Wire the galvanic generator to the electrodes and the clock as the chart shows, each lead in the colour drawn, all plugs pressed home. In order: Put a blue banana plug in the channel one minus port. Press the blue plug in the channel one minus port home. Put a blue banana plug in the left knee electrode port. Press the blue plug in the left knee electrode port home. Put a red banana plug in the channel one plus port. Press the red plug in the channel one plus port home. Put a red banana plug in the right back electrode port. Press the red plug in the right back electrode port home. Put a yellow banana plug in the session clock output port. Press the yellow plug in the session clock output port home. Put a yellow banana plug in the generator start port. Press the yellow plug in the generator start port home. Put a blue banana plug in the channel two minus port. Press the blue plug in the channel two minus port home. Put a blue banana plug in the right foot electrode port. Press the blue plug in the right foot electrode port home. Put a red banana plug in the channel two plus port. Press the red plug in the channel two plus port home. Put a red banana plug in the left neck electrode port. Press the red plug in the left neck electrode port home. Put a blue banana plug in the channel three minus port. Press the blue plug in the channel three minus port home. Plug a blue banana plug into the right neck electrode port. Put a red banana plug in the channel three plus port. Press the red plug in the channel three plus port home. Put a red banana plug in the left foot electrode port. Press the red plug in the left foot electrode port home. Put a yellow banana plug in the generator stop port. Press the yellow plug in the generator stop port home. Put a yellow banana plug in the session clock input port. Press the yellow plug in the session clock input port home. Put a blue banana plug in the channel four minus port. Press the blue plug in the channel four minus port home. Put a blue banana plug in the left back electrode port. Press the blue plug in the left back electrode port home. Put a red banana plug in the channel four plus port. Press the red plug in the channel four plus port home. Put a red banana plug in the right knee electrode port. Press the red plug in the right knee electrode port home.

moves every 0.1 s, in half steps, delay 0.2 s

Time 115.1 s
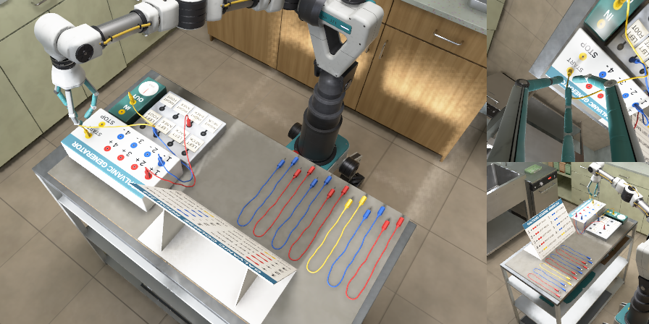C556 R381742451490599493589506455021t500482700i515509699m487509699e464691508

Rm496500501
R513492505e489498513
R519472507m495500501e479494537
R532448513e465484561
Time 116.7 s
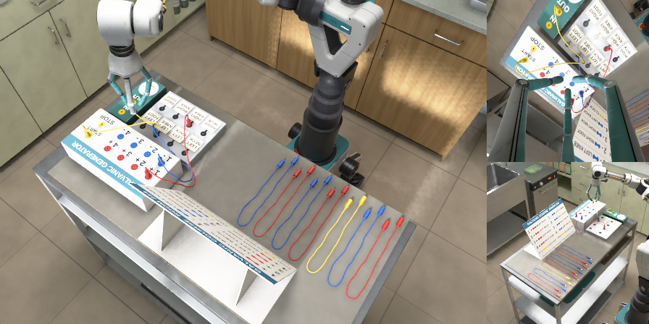C556 R430727449495600500593505463023t500482700i515509699m484509699e454680535

R634504482507494494500e511490478
R634502482506494491500e512490475
R634502482506492491500e514492471
R632502482506492491500e518488466
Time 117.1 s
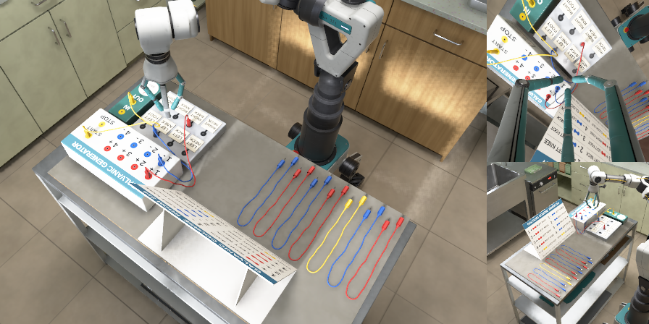C556 R450728446497600503594503466023t500482700i515509699m484509699e456676533

R634504482505492493500
R632504482505492493500
R634502482505492493500
R632502482506494491500e529490449
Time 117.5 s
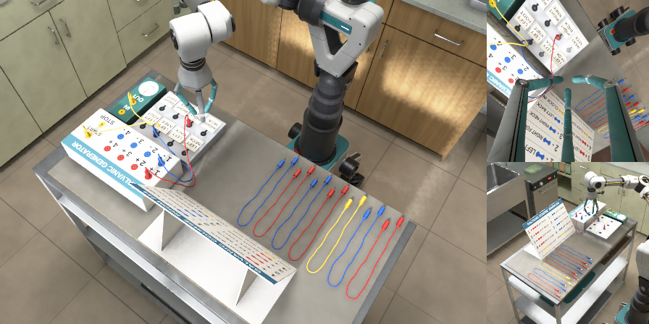C556 R473729443501600506596501471023t500482700i515509699m484509699e460674528

R634502482506494491500e532490446
R632504482506494491500e537488446
R634504482505492493500e540490443
R630512483505492493500e541496441
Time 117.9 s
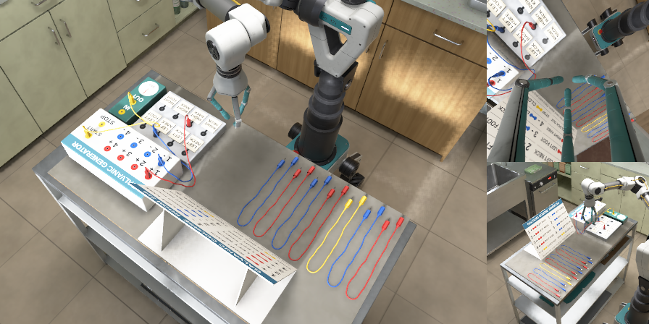C556 R499730439505599510597497475023t500482700i515509699m484509699e466671516

R625530483505492493500e536508441
R609558485506494491500e528522445
R582588488506494491500
R555610492505494493500
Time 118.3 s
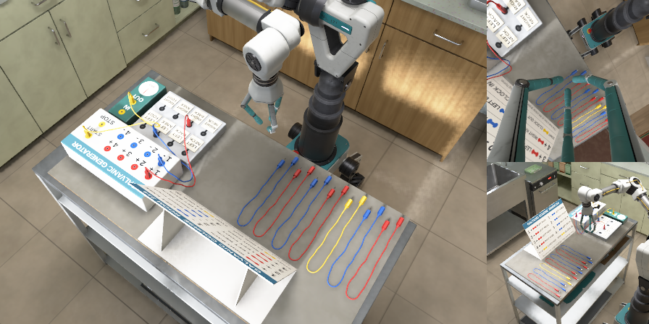C556 R519732437508599513598495479023t500482700i515509699m484509699e472670508

R527622496503494493500
R512628498503494493500
R502628501503494493500
R502622501505494493500
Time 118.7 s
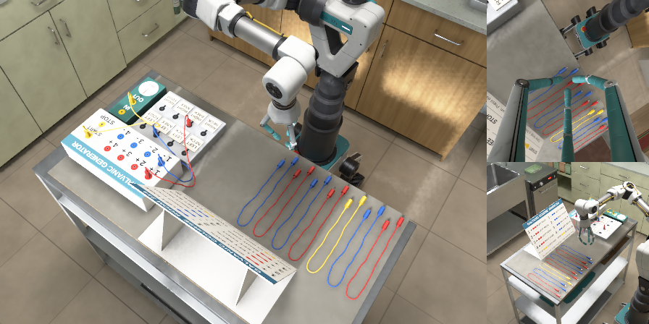C556 R531753435512598517598491483023t500482700i515509699m484509699e473682500

R502608501502494494500
R504586500501496496500
R502552501
hold
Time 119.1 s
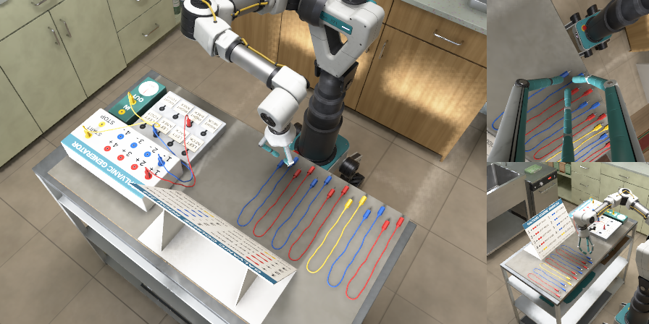C556 R531771435515597520598488486023t500482700i515509699m484509699e471693498

hold
R504498500
hold
hold
